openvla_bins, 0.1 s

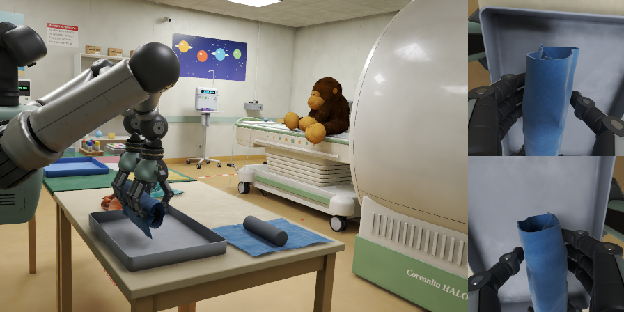R -235 150 1145, -8 99 15, -84 2 -54, 49, tips 0 -36 145, 23 23 146, 0 31 147, -23 30 147. L -312 131 1264, -8 99 12, 84 0 54, 51, tips 0 39 145, 23 -26 146, 0 -29 147, -23 -29 146. Base. Camera 1233, 5 -99 -15

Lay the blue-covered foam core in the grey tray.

128 129 127 128 128 128 69 128 128 128 128 128 128 128 128 128 128 128 128 128 128 127 128 128 128 73 128 128 128 128 128 128 128 128 128 128 128 128 128 128 128
